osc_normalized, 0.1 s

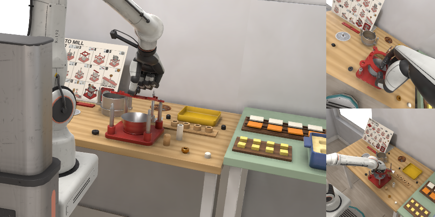R 505 -137 171, -12 18 -98, 99 -8 -14, 2, tips 25 50 154, 26 83 159, 9 64 89, -15 61 80, -29 55 76. Base. Camera -944 -441 596, 95 13 -30, 16 -98 8

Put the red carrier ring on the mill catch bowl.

[-0.009, 0.002, -0.035, -0.003, -0.054, 0.001, 1.00, 0.000, 0.000, 0.000, 0.000, 0.000, 0.000, 0.000, 0.000, 0.000, 0.000, 0.000, 0.000, 0.000, 0.000, 0.000, 0.000, 0.000, 0.000]
